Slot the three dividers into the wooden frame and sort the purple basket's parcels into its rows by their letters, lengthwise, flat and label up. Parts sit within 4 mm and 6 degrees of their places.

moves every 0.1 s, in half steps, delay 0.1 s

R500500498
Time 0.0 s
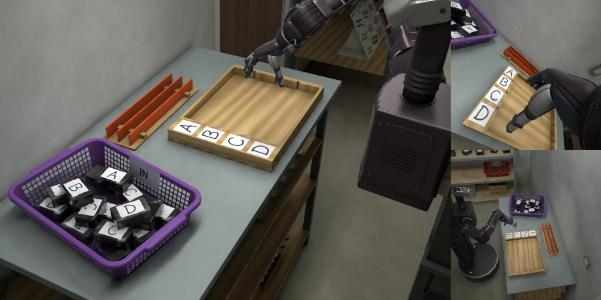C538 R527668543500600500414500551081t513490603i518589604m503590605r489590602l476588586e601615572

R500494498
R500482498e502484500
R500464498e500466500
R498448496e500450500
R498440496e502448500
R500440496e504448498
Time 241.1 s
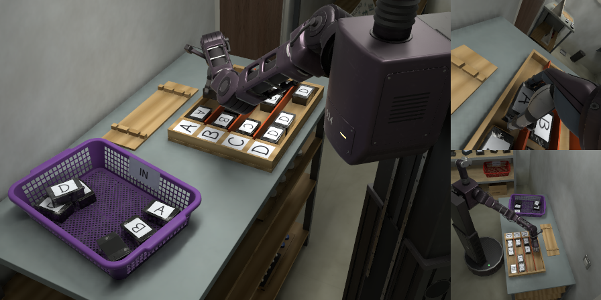C538 R492711605480598494545514588078t513493604i518584606m504583605r490583602l477581589e510666520

hold
Rt501517502
hold
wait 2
R503516494
R505532492500502500500
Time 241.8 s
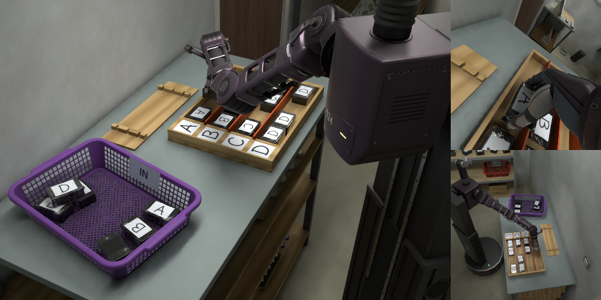C538 R492711604480598494545515588078t514493604i518584606m504583605r490583602l477581589e510666520

R505544492
R502540496
R502528498
hold
hold
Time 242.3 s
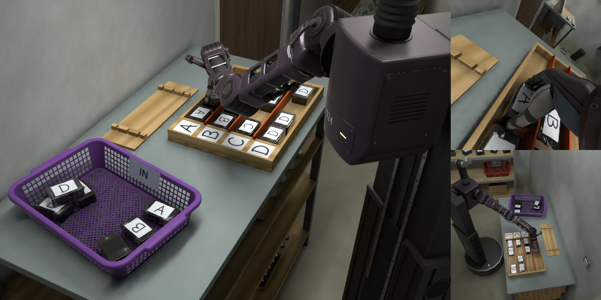C538 R493719604480598494546515588078t514493604i518584606m504583605r490583602l477581589e512667520

Rt499516502m500493500
hold
R500498496t499508502i500497501m500497500r500498500
R501498494t500501500i500501500m501500500r500501500
R499498492t500498500i500502499m500502500r500502500l500502499
R497498492t500497499i500504498m500505500r500503500l500503498
R497496492t500493497i500511494m500511497r500510497l499512492
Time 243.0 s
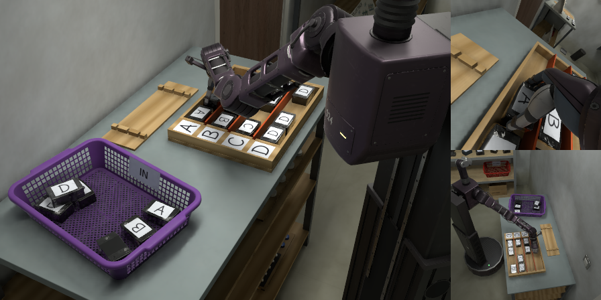C538 R492719603480598494546515588081t514490603i518584606m504584605r490585602l478582589e512668520

R499494494t500492496i500516492
R502480496t499495498i500508496l499507495
R504458498500498500500t500499499i500501499r500503499l499502499
R506452501t499502500i500497502
R504468498500498500500
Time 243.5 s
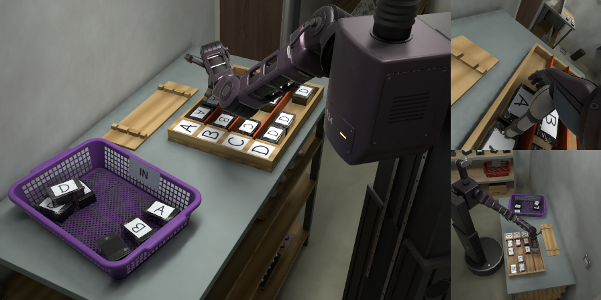C538 R492715603480598494545515588081t513483600i518595601m504595602r489595599l476593582e510667519

R502488498
hold
hold
R523488510500486498500t500496499i500506496m500506496r500507496l500506495
R546478521498470496500t501488493i500514489m500514490r500513491l499510491
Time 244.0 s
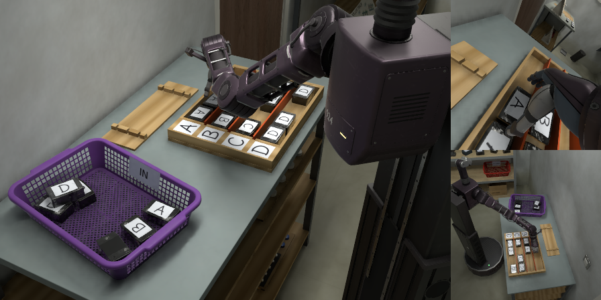C538 R493712603480598494545515588081t513485600i518594602m504595602r489595599l476593582e510667519

R577478536498454496500t501486491i500513490m500511492
R592488544498446496500t500491492m500508494r500508494l499505494
R604496547499438494500t499496496i500503498l499503497
R606498545499436494500
R607496535501434494500
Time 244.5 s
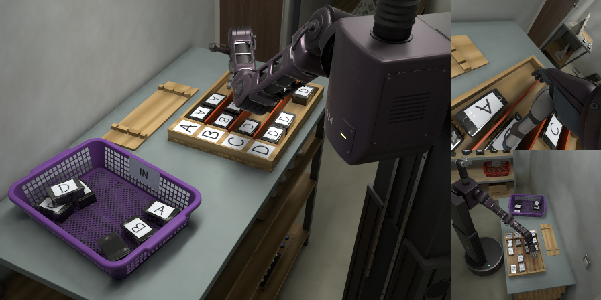C538 R509710611487598487512515598081t513471591i518608591m504608593r489609590l475602574e522670527

R608496527501436494500
R609496513503436494500
R610496505503436494500
R611498494505436494500e638498523
R612500484503436494500e666490513
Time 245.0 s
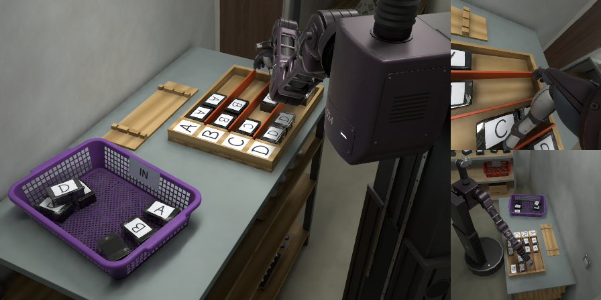C538 R535709617499599484462515591081t512471591i518608591m504609592r489609590l475603572e544671537

R618500472503436494500e671480504
R618500466503436494500e645468499
R610498467504440496500e621462497
R596500470502448496500e597458498
R571506477502462498500e566464501
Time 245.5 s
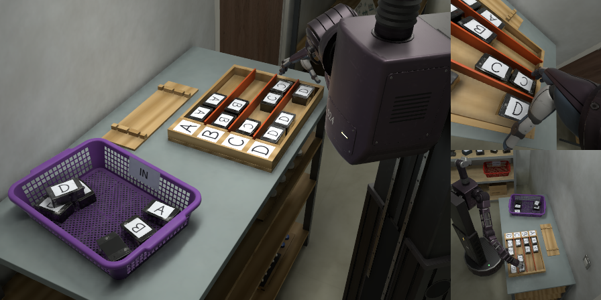C538 R563709612511599490422515561081t512471591i518608591m504609592r489609590l475603572e579666538

R546514483502474498500e542472502
R521512490
R505506494500496500500
hold
hold
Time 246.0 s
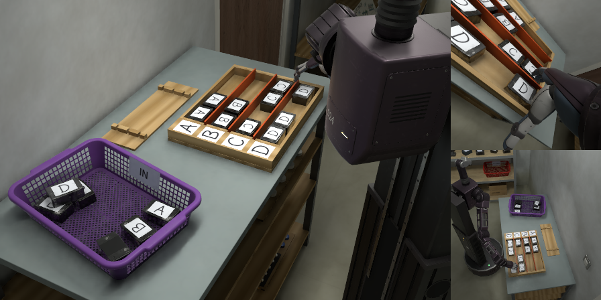C538 R574711609513599494412515545081t512471591i518608591m504609592r489609590l475603572e589661537

hold
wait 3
R496498496
hold
R496498496
hold
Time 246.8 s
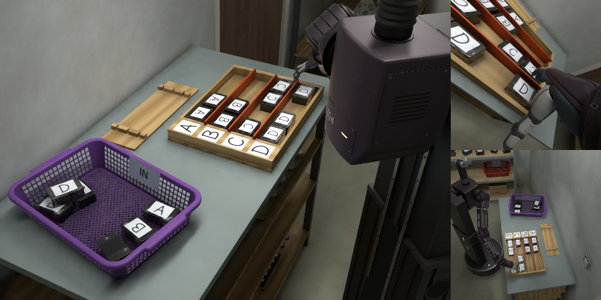C538 R574711609513599493412515545081t512471591i518608591m504609592r489609590l475603572e589661537

hold
R500518496e500496504
R500536496e501494506
R502542496e499494506
R500530496e499496506
R500516496e502494504
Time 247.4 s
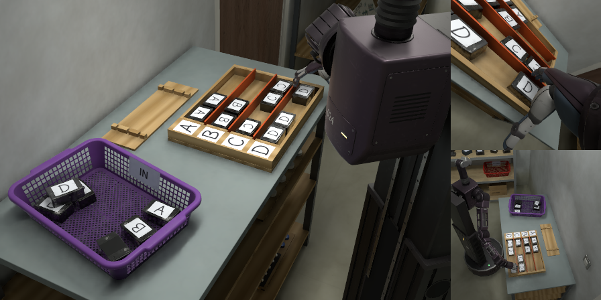C538 R574717608513599493412515545081t512471591i518608591m504609592r489609590l475603572e589660538

Re504494502
R502500496
R502496496
R502494496
R500488496
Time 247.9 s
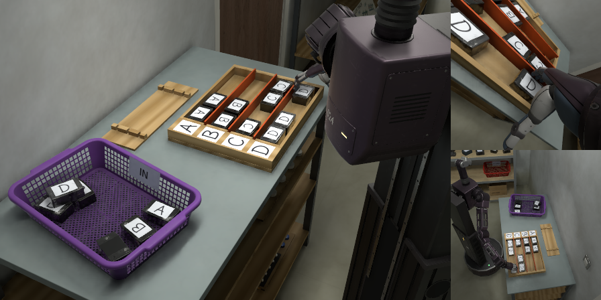C538 R575719608513599493412515545081t512471591i518608591m504609592r489609590l475603572e590660538

R498480496
R498472496e516488500
R498468496e520484500
R500470496e520482502
R498478498
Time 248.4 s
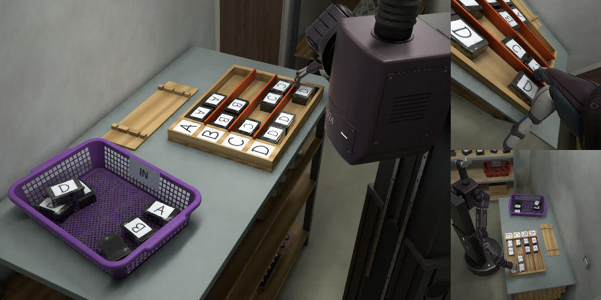C538 R575714608513599493412515545081t512471591i518608591m504609592r489609590l475603572e594657537

hold
hold
hold
hold
R498518498
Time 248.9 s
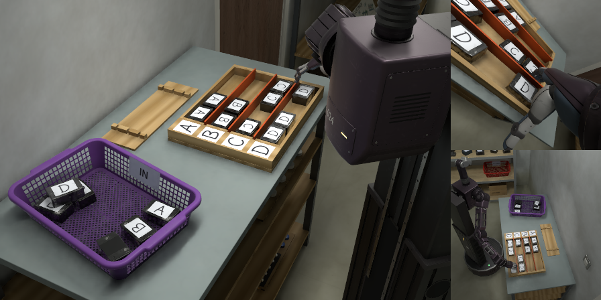C538 R575712608513599493412515545081t512471591i518608591m504609592r489609590l475603572e595657537

R496534502
R494540501
R496530502
hold
R500504496
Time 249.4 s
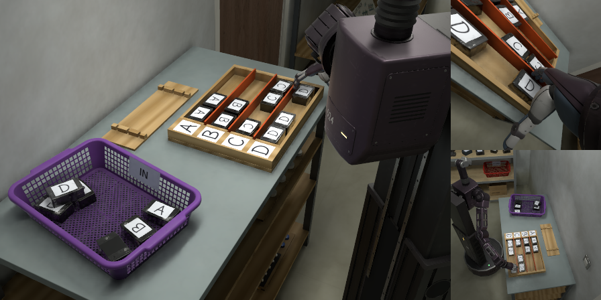C538 R574719609513599493412515545081t512471591i518608591m504609593r489609590l475603572e591658539

R503498494
hold
R502498496
R500498496
R500494496
